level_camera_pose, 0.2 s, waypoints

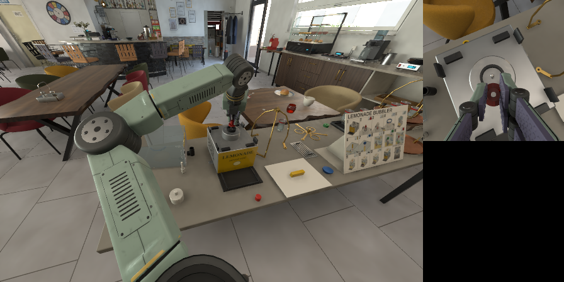R 94 310 549, 8 88 46, 98 1 -18, 15. Base. Camera 579, 0 62 78, 100 0 0
R523578387508588546598501482015 B500500500

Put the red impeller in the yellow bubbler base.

R523579387508588546598500481001
